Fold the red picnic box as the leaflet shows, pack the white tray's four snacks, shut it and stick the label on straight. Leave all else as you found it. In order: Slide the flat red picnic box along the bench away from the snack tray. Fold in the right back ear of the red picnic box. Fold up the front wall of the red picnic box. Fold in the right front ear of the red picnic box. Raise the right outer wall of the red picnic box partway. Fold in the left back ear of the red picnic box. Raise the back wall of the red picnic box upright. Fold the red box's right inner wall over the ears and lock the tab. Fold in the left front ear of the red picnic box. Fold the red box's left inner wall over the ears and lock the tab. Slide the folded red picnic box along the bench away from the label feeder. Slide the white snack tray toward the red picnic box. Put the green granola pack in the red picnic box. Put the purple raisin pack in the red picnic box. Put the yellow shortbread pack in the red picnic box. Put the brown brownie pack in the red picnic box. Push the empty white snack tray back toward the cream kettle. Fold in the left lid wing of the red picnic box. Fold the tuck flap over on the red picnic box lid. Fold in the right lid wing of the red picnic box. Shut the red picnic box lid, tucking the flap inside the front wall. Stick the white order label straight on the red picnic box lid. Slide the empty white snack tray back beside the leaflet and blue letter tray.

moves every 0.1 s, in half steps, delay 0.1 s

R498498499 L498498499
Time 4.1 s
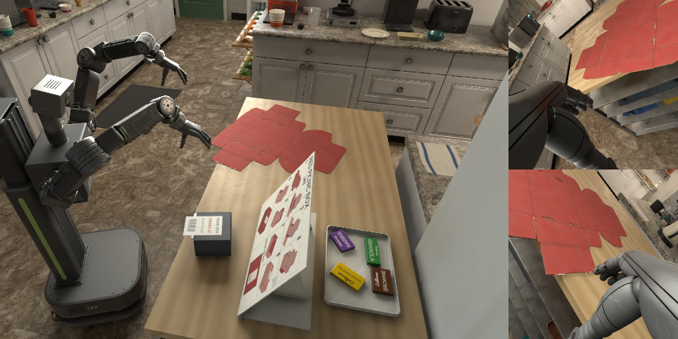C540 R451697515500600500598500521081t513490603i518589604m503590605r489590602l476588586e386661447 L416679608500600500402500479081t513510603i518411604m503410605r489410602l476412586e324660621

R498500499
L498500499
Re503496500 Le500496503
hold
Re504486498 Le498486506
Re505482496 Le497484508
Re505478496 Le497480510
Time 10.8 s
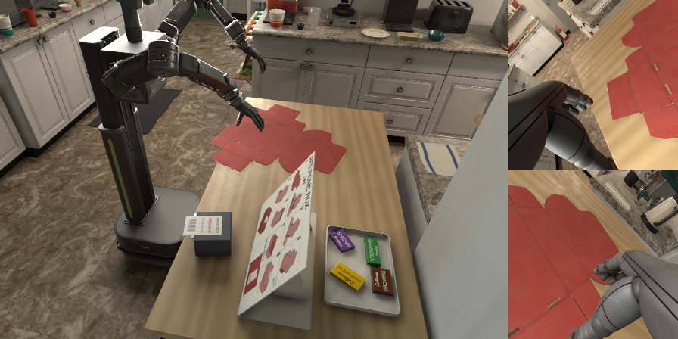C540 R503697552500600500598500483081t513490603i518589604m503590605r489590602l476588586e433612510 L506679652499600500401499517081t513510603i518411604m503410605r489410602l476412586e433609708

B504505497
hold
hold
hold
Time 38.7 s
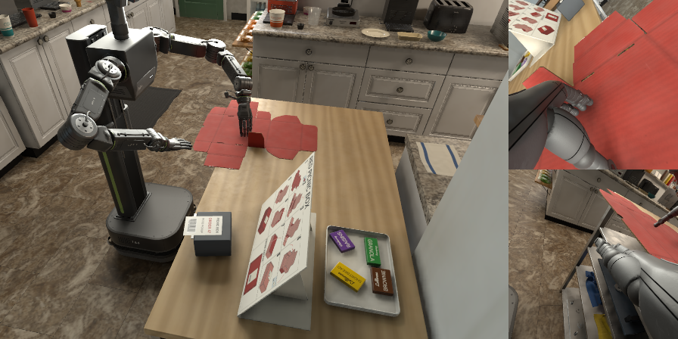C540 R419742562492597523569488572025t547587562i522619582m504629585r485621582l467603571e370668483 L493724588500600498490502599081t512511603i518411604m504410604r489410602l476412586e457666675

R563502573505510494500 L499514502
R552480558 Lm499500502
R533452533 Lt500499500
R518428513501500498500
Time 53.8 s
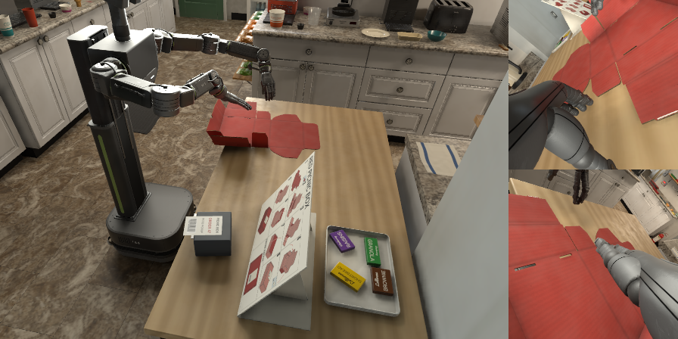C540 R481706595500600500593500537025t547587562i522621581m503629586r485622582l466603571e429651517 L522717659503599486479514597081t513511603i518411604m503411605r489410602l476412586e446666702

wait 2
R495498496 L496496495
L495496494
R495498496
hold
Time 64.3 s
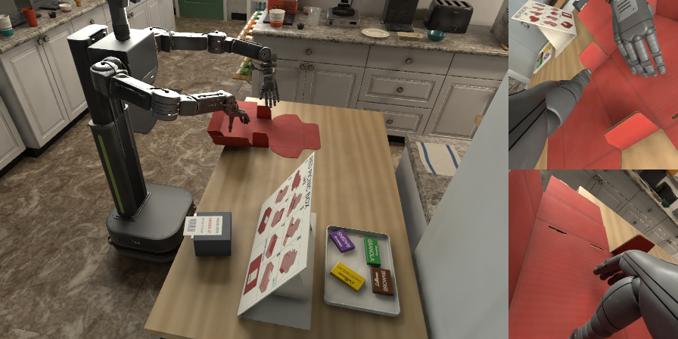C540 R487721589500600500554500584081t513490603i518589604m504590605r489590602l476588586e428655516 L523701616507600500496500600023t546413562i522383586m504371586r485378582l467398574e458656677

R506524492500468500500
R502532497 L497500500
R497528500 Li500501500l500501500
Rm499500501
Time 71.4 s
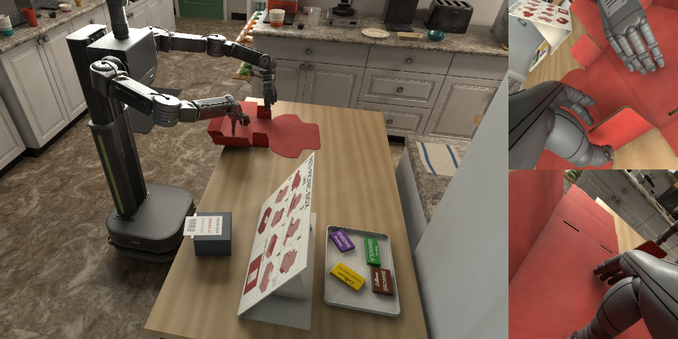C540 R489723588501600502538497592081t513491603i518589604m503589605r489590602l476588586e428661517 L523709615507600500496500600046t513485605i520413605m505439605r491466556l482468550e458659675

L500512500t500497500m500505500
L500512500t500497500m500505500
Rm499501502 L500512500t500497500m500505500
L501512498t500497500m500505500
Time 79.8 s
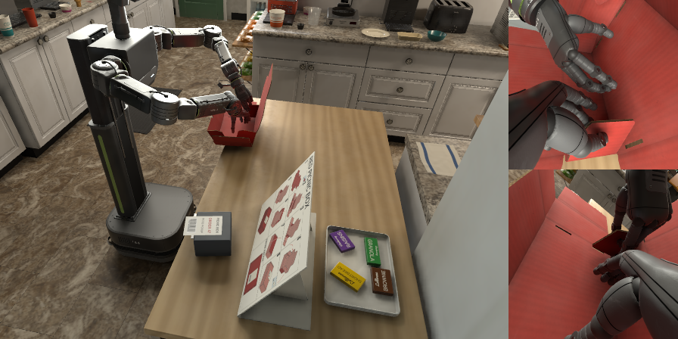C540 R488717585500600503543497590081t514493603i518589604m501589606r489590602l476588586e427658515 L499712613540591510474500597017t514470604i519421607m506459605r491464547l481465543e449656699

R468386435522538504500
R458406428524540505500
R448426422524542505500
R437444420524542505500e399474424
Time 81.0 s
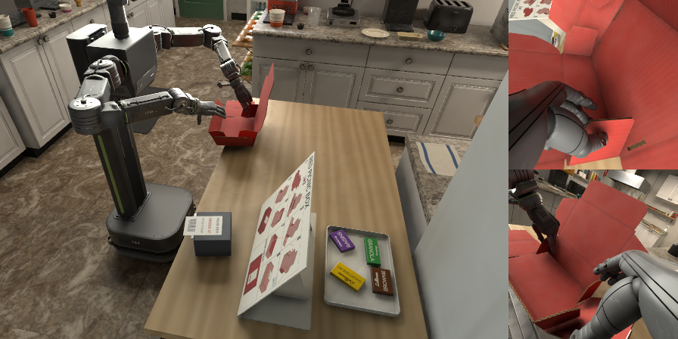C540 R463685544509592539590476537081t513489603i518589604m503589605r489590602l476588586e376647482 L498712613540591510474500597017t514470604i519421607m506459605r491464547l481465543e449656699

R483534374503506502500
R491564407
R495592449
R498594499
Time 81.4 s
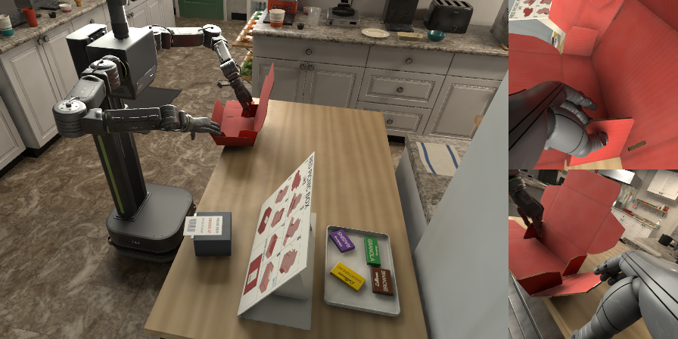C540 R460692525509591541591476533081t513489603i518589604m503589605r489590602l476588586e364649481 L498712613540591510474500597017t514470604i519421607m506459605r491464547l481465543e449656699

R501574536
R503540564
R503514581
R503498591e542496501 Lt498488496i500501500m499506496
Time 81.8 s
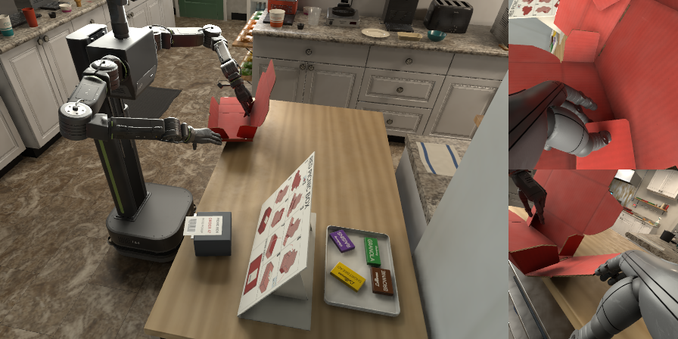C540 R460704532510591541591475532081t513489603i515589604m503589605r489590602l476588586e367652481 L498712614539591511473500596015t519471604i519421607m505464603r491464547l481465543e449656699

R505488592e548490502 L498500496t496487495m499504497
R505486595i503500500 L495508496500496500500t496488495m500500499
R504480587501500498500 L492514497500490500500t498496498i500501500
R502486573509506494500 L487520498500486500500t497510504i501494498m501491504r501502508l501502508
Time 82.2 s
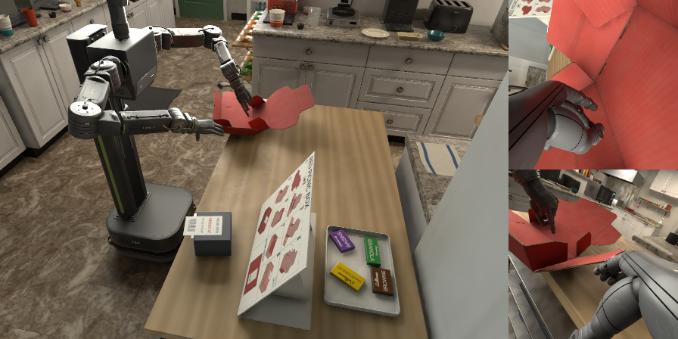C540 R462702546510591540591476533081t513489603i518588604m503589605r489590602l476588586e375651482 L498713613539591512472500596002t516459600i519423607m505466601r491464547l481465543e450657698

R498494558520512490500 L487522498500486500500t497508504i501497498m501492504
R498502548528516486500 L491516499t497506504i501499499
R497506542532518483500 Lt498502502i500503499
R497510542530516482500 Lt498499501i500504500
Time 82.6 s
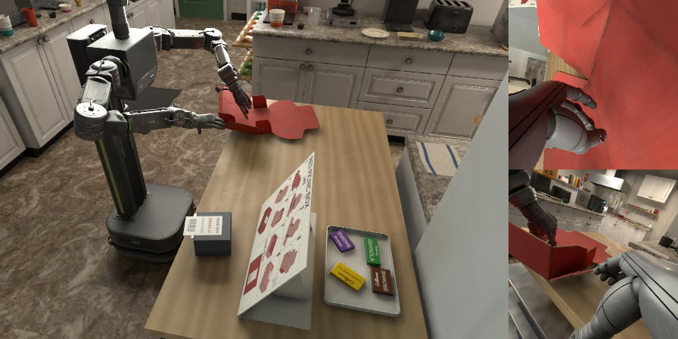C540 R462701554518586549592468524081t513489603i518589604m503589605r489590602l476588586e377653482 L497716612538591514466500594014t514466604i520420606m505459604r492466555l482467550e450660698

R496514539527516483500 Lt499497500i500504500
R498510530521512485500 Li500505500
Li500505500
Li500505500
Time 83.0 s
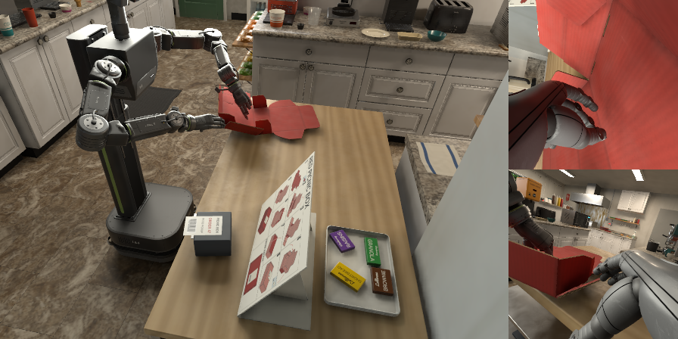C540 R462703561529576558590457511081t513489603i518589604m503589605r489590602l476588586e375664483 L497717612538591514466500594009t514464605i520426605m506458605r492466555l482467550e450660697

Li500505500
Li500505500
Li500505500
Li500505500
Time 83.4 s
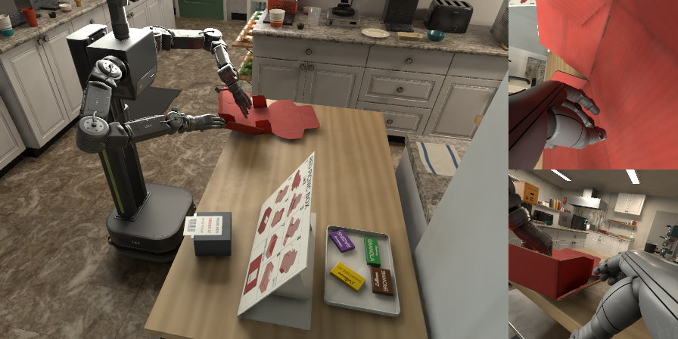C540 R462703561530575559589456510081t513489603i518589604m503589605r489590602l476588586e374666483 L497717612538591514466500594006t514464605i520432605m506458605r492466555l482467550e450660697

Li500505500
Li500505500
Li500505500
Li500505500
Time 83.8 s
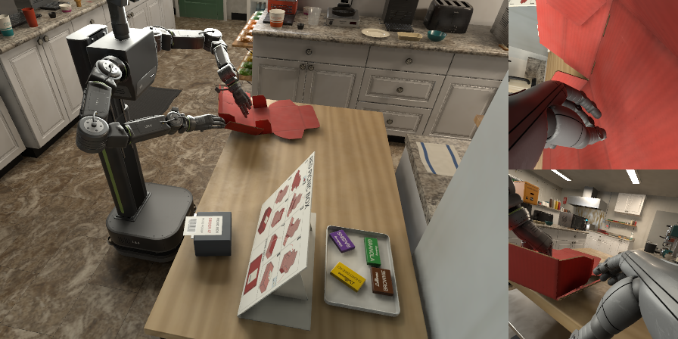C540 R462703561530575559589456510081t513489603i518589604m503589605r489590602l476588586e374666483 L497717612538591514466500594003t514464605i520439605m506458605r492466555l482467550e450660697

Li500505500
Li500505500
Li500505500
Li500505500
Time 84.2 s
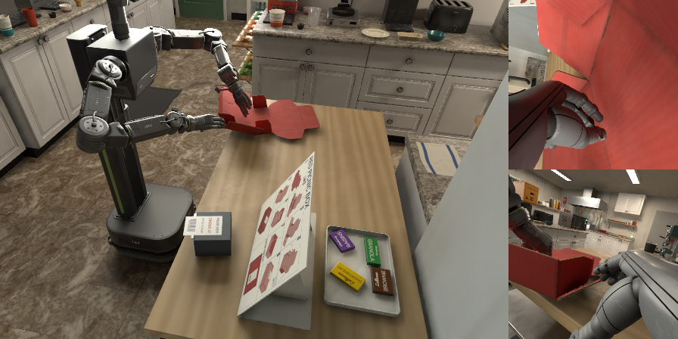C540 R462703561530575559589456510081t513489603i518589604m503589605r489590602l476588586e374666483 L497717612538591514466500594000t514464605i520445605m506458605r492466555l482467550e450660697

Li500506500
Li500506500
Li500506500
Li500506500
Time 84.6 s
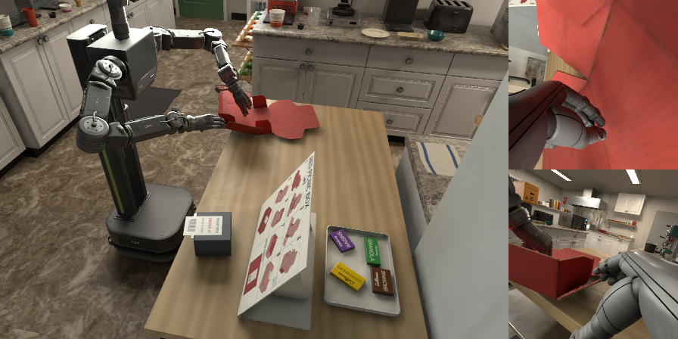C540 R462703561530575559589456510081t513489603i518589604m503589605r489590602l476588586e374666483 L497717612538591514466500594000t514464605i520452606m506458605r492466555l482467550e450660697

Lt499498500i500503500
Lt499494498i499502499m499503499r500500499l500500498
Lt499495498r500500498
Lm500502499l500500498
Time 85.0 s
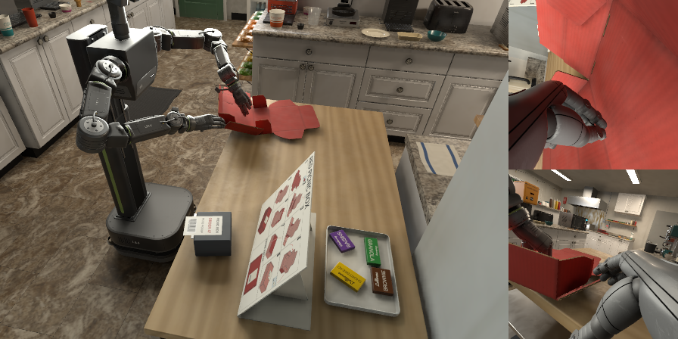C540 R462703561530575559589456510081t513489603i518589604m503589605r489590602l476588586e374666483 L497717612538591514466500594000t513463604i520455606m505458605r492466554l482467549e450660697

Lt500495498i500502499m500502499r499500498l500500498
hold
Lr500500498
Ll500500499
Li499502499r500499499
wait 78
R476490502498498499500 L502486501
R457476501496494499500 L506474502t499501500i500498500m500497500r500500501
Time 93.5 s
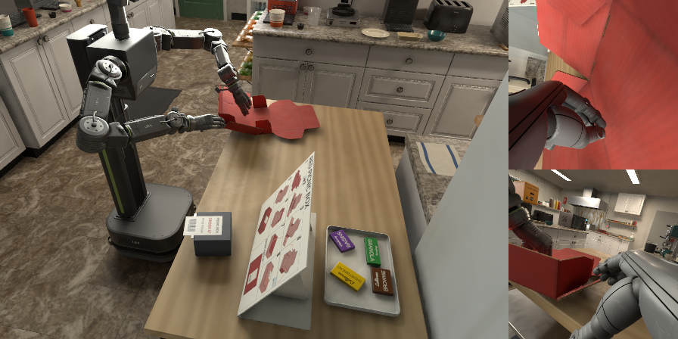C540 R462703561530575559589456510081t513489603i518589604m503589605r489590602l476588586e374666483 L497717612538591514466500594000t514463604i520455605m505458605r492465551l482467546e450660697

R458448507488484499500 L509462504t499514501i501488501m501486501r500501502l500500501
R475422514480474500500e507430490 L511458508499502502500t499523501i500485501m500480501r500502503l500500502
R493406520474466498500e528428496 L514454515499502504500t499523500i500482500m500479500r500501503l500500502
R504402525471460499500 L518452520498504506500t500515499i500488499
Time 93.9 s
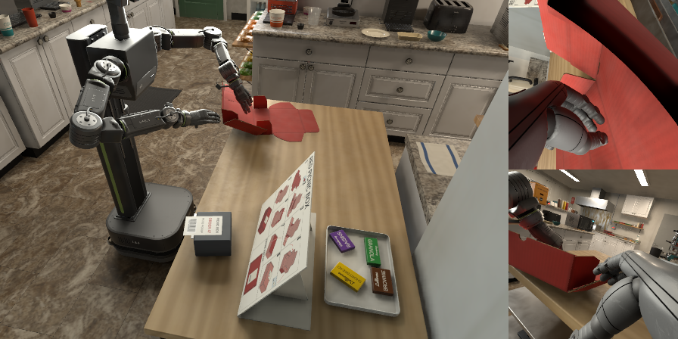C540 R457696561527578557588457518081t513489603i518589604m503589605r489590602l476588586e371659482 L498712613538591514466500594016t513474605i520445606m506446606r492466553l482467547e450657698

R509408531471458499500 L517452527499506509500i500493499l500500501
R515416538471458499500 L517450532497506510500r500500501
R525436550472458497500 L519452538496508512500m500499500l501500501
R538458560471458496500 L522454545496508512500
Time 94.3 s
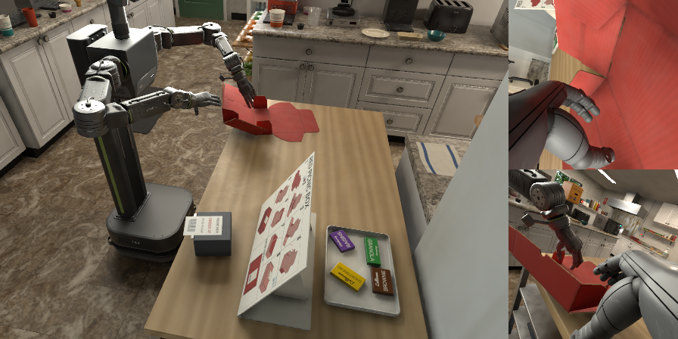C540 R459680566514588546580462547081t513489603i518589604m503589605r489590602l476588586e383648483 L501703617533594512469499595043t513489604i520433605m505433605r492467555l482467549e448651701

R550480571471458496500 L524464552495510514500
R558494577470460498500 L527472562495510514500
R562502582471460499500e629478574 L530482568494510515500
R563508583471460499500 L529486573497510515500
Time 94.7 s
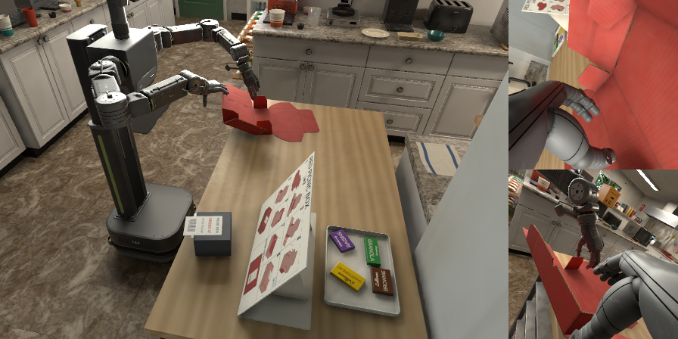C540 R466677575506594535567470568081t513489603i518589604m503589605r489590602l476588586e398645489 L505698624527596508474499597044t513489604i520433605m505432605r492467555l482467550e446650704

R565508584472460497500 L528492574497510515500
R565508581471460496500 L526494570497508515500e494504508
R565510581471462496500 L518496550497506510500e498500503
R563516580471462496500
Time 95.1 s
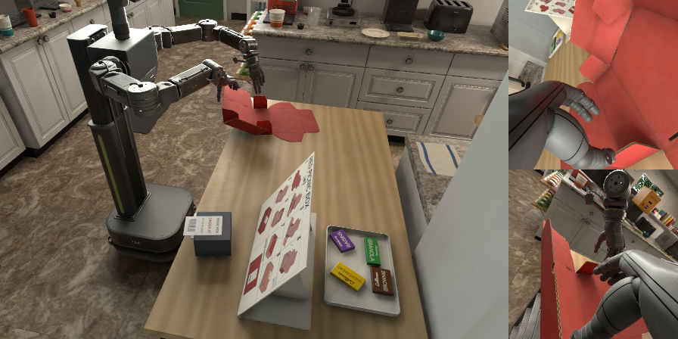C540 R477679589500598519548483586081t513489603i518589604m503589605r489590602l476588586e418642504 L510696636519598504479500598044t513489604i520433605m505432605r492467555l482467550e444651708

R557538578475466497500
R549564572478470496500
R531594557485480497500e545538584
R515614538
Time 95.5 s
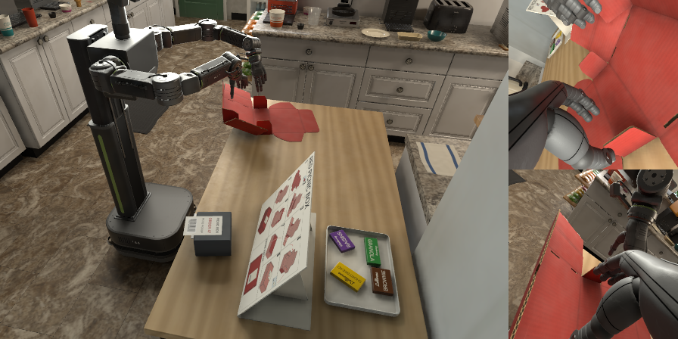C540 R488686603499600502527498596081t513489603i518589604m503589605r489590602l476588586e434645527 L511696640517599503481500598044t513489604i520433605m505432605r492467555l482467550e444651708

R502624524
R498622516
R496608512
R496586509
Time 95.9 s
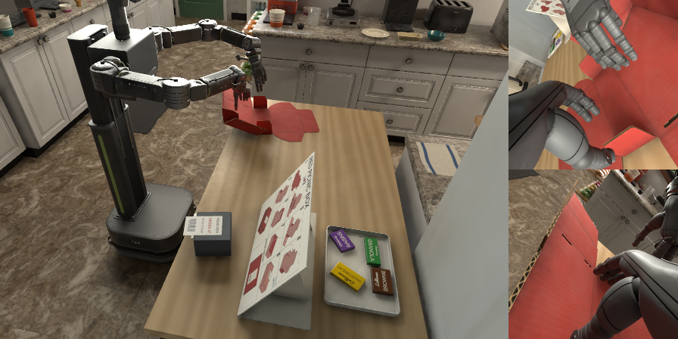C540 R489704608500600500524500597081t513489603i518589604m503589605r489590602l476588586e435652531 L511696640517598503481500598044t513489604i520433605m505432605r492467555l482467550e444651708

R495566504e502532514
R497550500
R497542498
R497540498
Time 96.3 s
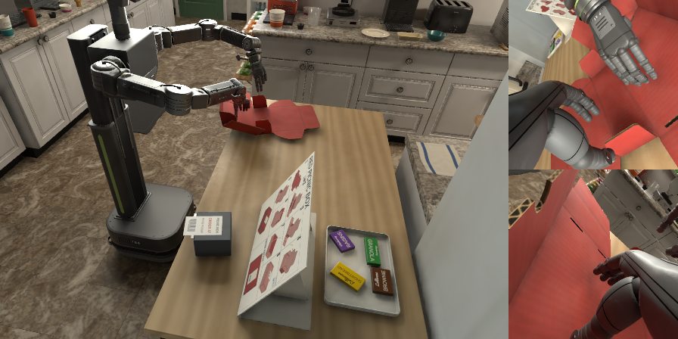C540 R489717609500600500524500597081t513489603i518589604m503589605r489590602l476588586e436659533 L511696640517599503481500598044t513489604i520433605m505432605r492467555l482467550e444651708

R497540498
R497538498
R497526498
R497518498
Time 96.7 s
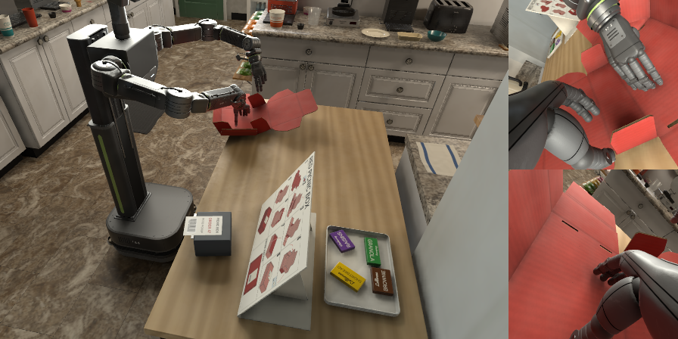C540 R489723609500600500524500597081t513489603i518589604m503589605r489590602l476588586e435663534 L511696640517599503481500598044t513489604i520433605m505432605r492467555l482467550e444651708

Rm501500501
hold
Rm501500502
hold
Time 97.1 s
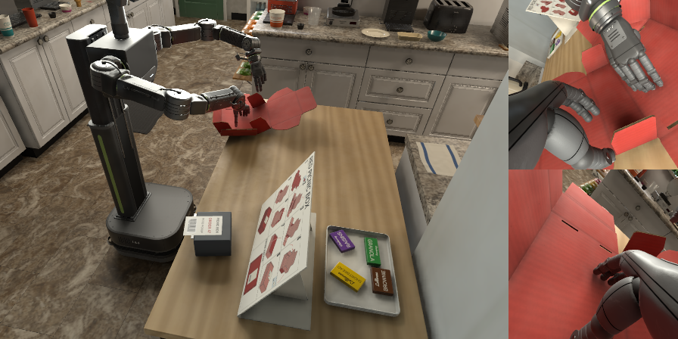C540 R489724609501600502525498597081t513489603i518589604m503589604r489590602l476588586e435664533 L511696640517598503481500598044t513489604i520433605m505432605r492467555l482467550e444651708

Rt500501500
Rm500501502
Rt500501500
hold
Rt500502500m500500502
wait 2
Rt500503501m500500502
Rt500505502
Rt500506502
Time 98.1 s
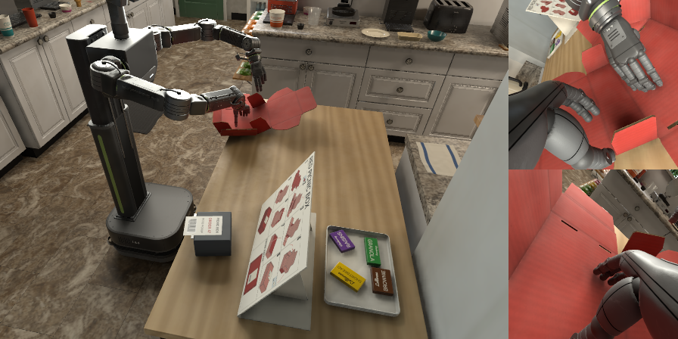C540 R489724609502600503525497597081t513490602i518589604m504590605r489590602l476588586e435664533 L511696639517598503481500598044t513489604i520433605m505432605r492467555l482467550e444651708

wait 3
Rt500503500
hold
hold
Rt499502500
Rm499500501
hold
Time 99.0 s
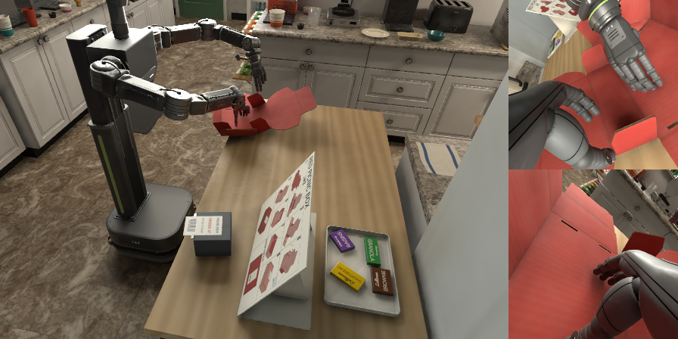C540 R489723609502600502524497597081t513492603i518589604m503590605r489590602l476588586e435664533 L511695639517598503481500598044t513489604i520433605m505432605r492467555l482467550e444651708

hold
R497516500
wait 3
Rt500502500
Rm500500501
hold
L500506500500500497500t500496500i500504500m500504500
L496524499500500493500t500495500i500505500m500505500
L493542500501500491500t500495500i500505500m500505500
Rm499499501 L492550501501500491500t500496500i500504500m500505500
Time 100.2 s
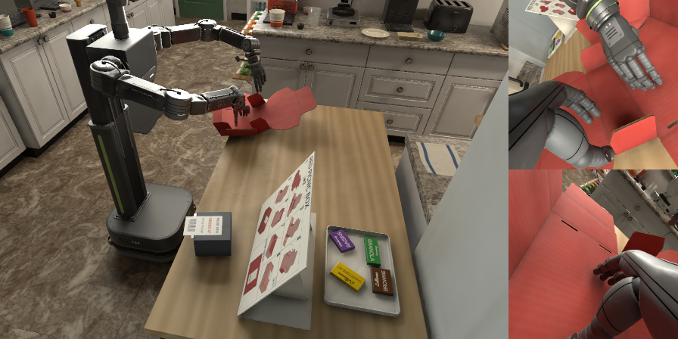C540 R489723609501600502524498597081t513492603i518589604m504590605r489590602l476588586e435664533 L511698639519598504481500598036t513485604i520437605m505436605r492467555l482467550e444651708

L494550501t500496500i500504500m500505500
L497546500501500496500t500496500i500504500m500505500
L500540500t500496500i500504500m500505500
Rm500499502 L500526500t500496500i500504500m500505500
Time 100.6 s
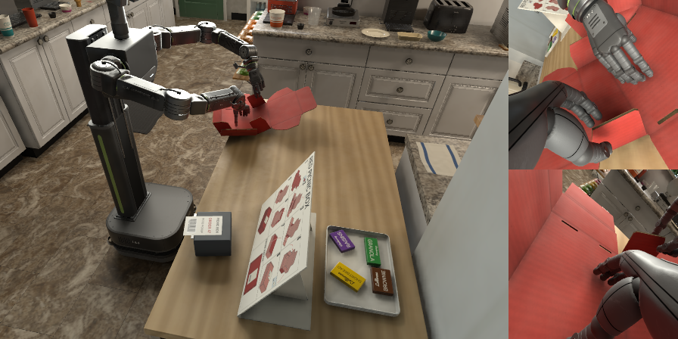C540 R489723609501600502524498597081t513492603i518589604m503590605r489590602l476588586e435664533 L510706639523597504481500598026t513481604i520441605m505442605r492467555l482467550e443654709

Lt500496500i500504500m500505500
Lt500496500i500504500m500505500
Lt500496500i500504500m500505500
Lt500496500i500504500m500506500
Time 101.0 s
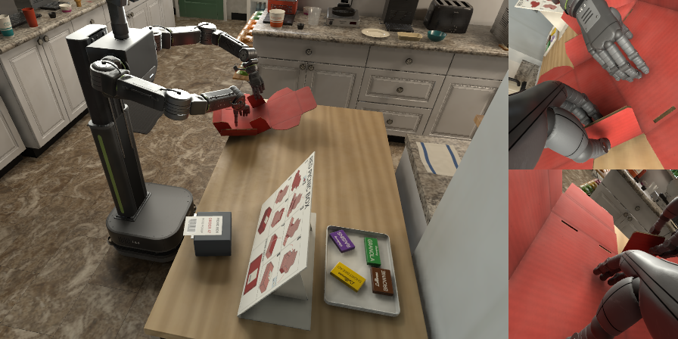C540 R489723609502600502524497597081t513492603i518589604m503590605r489590602l476588586e435664533 L510708639523597504481500598016t513476604i520446605m505449606r492467555l482467550e443656709

Lt500496500i500504500m500506500
Lt499496500i500505500m500506500
Lt499496500i500505500m500505499
Lt500496500i500505500
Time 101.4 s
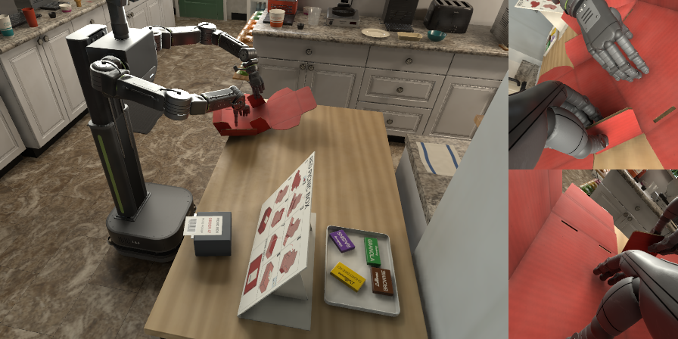C540 R489723609502600502524497597081t513492603i518589604m503590605r489590602l476588586e435664533 L510708639523597504481500598005t513472604i520452605m505456606r492467555l482467550e443656709

Lt501500500i500505500m500501500
Lt500497499i499501500m500502499
Lt501490496i499503498m499506497r500499499l500500499
Rt501502500 Lt501483494i498505497m499509495r500500497l500500498
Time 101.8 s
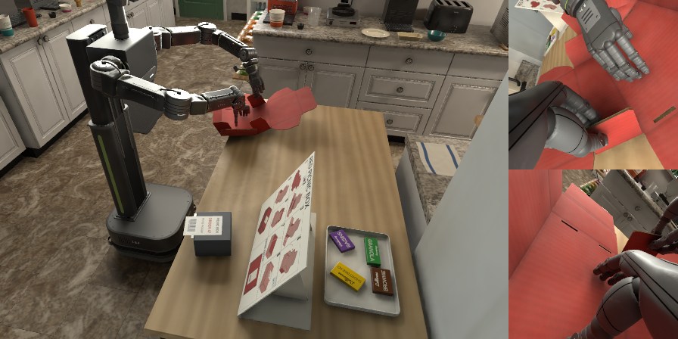C540 R489723609502600502524497597081t513492603i518589604m503590605r489590602l476588586e435664533 L510708639523597504481500598001t513470604i520457605m505457606r492466555l482467549e443656709

Lt502481493i498506497m499510494
Rt501501501 Lt502483493m499511494l500500498
Li499506497r500500498l501500498
Rm499499501 Lr500500498
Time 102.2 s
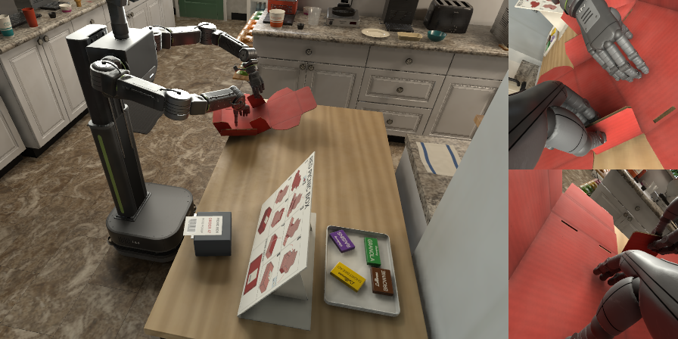C540 R489723609502600502524497597081t513492603i518589604m503589605r489590602l476588586e435664533 L510708639523597504481500598000t513468604i519457604m506457605r492467553l482467547e443656709

Lr500500498l500500498
hold
Li499505498r500500498l500500498
Rt501502500
hold
Rm499500501 Lr500499499l500499499
Rt501502501
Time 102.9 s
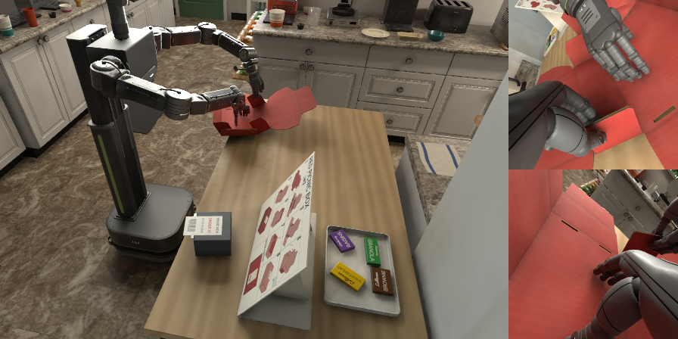C540 R489723609501600502524498597081t513492603i518589604m503589605r489590602l476588586e435664533 L510708639523597504481500598000t513468604i520457604m507457605r492466549l482466543e443656709

Lm497512494r500499499
hold
Rm500500502
L496500499501498498500
Rt501501500 L484498498501498491500m500512493r499499499l500499499
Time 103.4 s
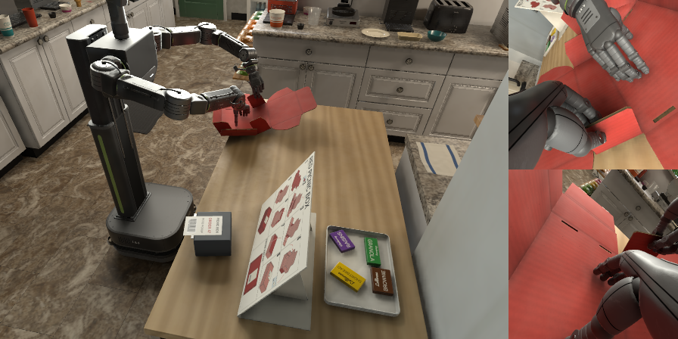C540 R489723609501600502524498597081t513493603i518589604m503589605r489590602l476588586e435664533 L510708639523597504481500598000t512468604i520458604m504457606r492466548l482466543e443656709

L470496498503498485500
Rm499501501 L459498495504500481500
L454502492505498479500
L455506490504494481500
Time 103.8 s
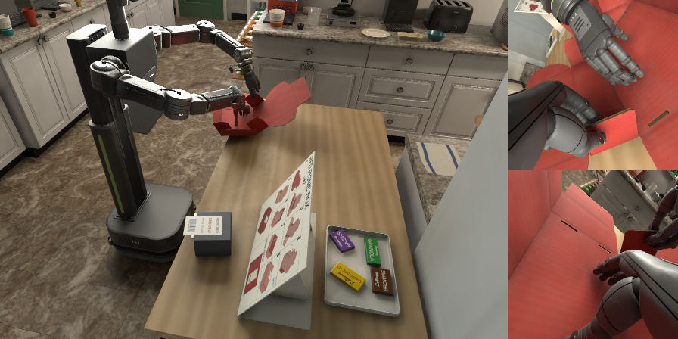C540 R489723609502600502524498597081t513493603i518589604m503590605r489590602l476588586e435664533 L505707639533594507480500598000t512468604i520458604m506457605r491465547l482465542e439655713

L455510487503488485500
L458514487503482490500e490500510
L459518485501476496500
L465520484500472497500
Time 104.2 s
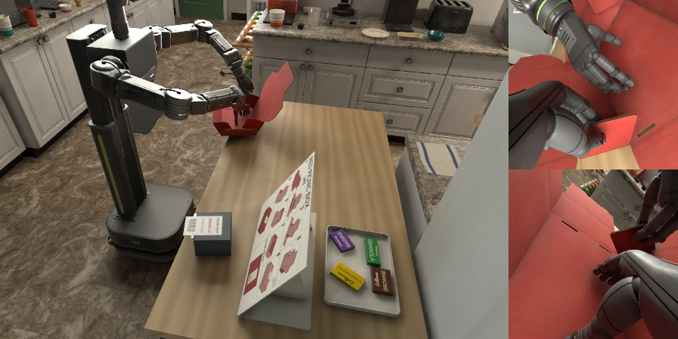C540 R489723609501600502524498597081t513492603i518589604m503590605r489590602l476588586e435664533 L499709637539591511473500596000t512468604i520458604m506458605r491465547l482465542e437655716

L470522483500472500500
L479516488499478502500
L489510495499488502500
Rm500501501 L497504498t505483494r500499500
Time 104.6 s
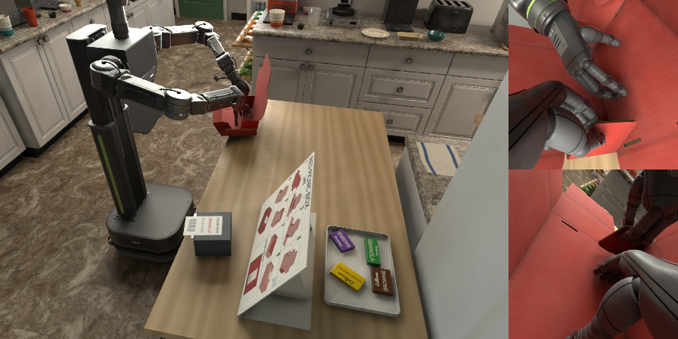C540 R489723609501600502524498597081t513492603i518589604m503589605r489590602l476588586e435664533 L494712635538591517460500591000t511468604i520458604m506458605r491465547l482465542e437657715

L498502499
hold
hold
hold
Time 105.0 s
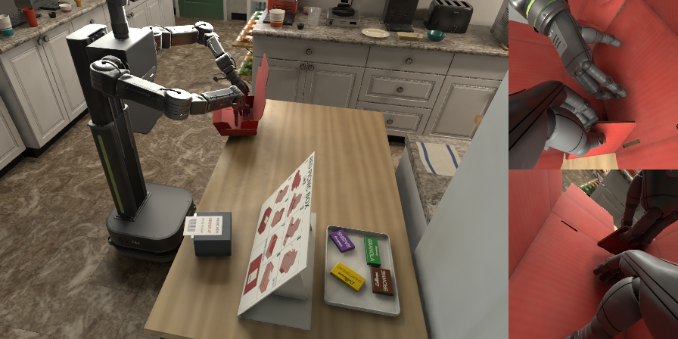C540 R489723609502600502524498597081t513492603i518589604m504589605r489590602l476588586e435664533 L494712635537591517459500591000t511468604i519458604m506458605r491464547l482465542e437657715

hold
hold
Lt506482493
hold
Rm499502500
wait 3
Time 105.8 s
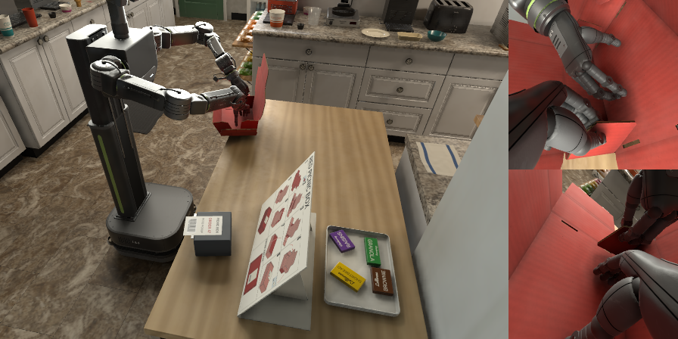C540 R489723609501600502524498597081t513492603i518589604m503589605r489590602l476588586e435664533 L494712635537591517459500591000t512468604i520458604m506458605r491464547l482465542e437657715

hold
hold
Rm500502501
hold
Rm500502502
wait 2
Rm499502501
Lt507482492m498511493
hold
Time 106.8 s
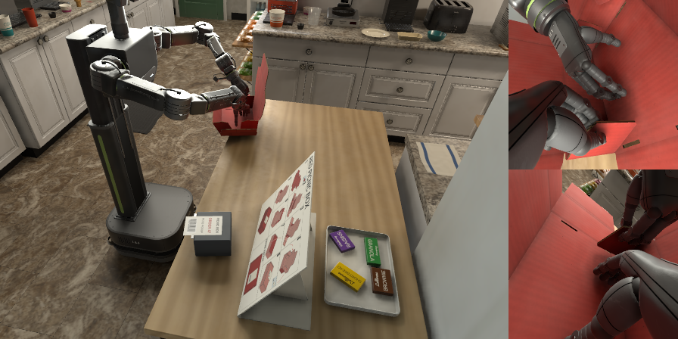C540 R489723609502600502524497597081t513493603i518589604m504590606r489590602l476588586e435664533 L494712635537591517459500591000t512468604i520458604m506458605r491464547l482465542e437657715

hold
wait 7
Rm499502500
R496512499 Lt506480492m497513493
R495490496495502504500 Lt506479490i498506497m497513492
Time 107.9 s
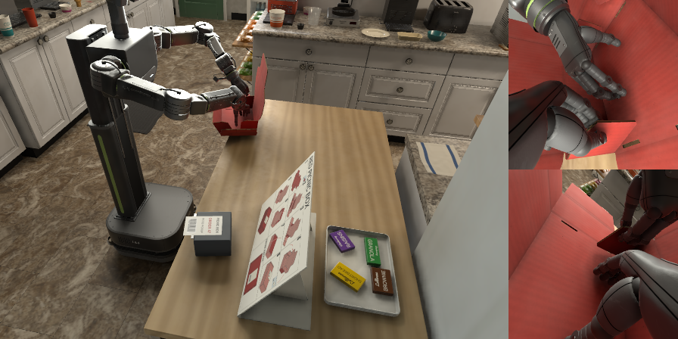C540 R489723609501600502524498597081t513492603i518589604m503590605r489590602l476588586e435664533 L494712635537591517459500591000t513468604i520458604m507458605r491464547l482465542e437657715

R495460489499506504500 Lt507478490
R494420474506516505500t500499500
R490390456514526505500t499497500m500499500e481442434 Li499507497m499513493
R483382438518534506500t499497500m501498500e466438414
